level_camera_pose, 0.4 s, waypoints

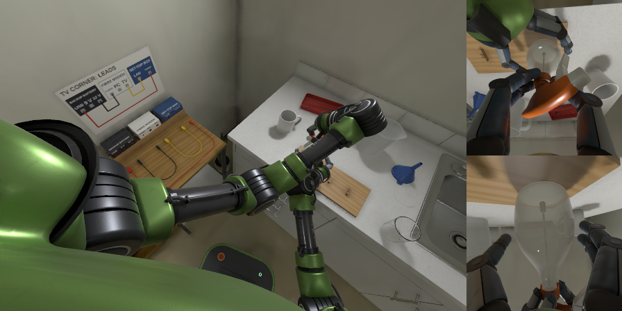R 323 685 411, 20 50 84, -97 0 23, 107, tips 0 -63 145, 12 62 147, -12 62 147. L 317 595 415, 10 99 9, -64 -1 77, 17, tips 0 17 144, 12 -13 145, -12 -20 146. Base. Camera 773, 0 85 52, 100 0 0
R581671353520550584403500523107t500500500i500500500m500500500 L579649354510599509436499577017t500500500i500500500m500500500 B500500500

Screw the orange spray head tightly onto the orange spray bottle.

R580672353520550584403500523081t500513500i500486500m500486500 L579649354510599509436499577002t500475489i500513495m500529486
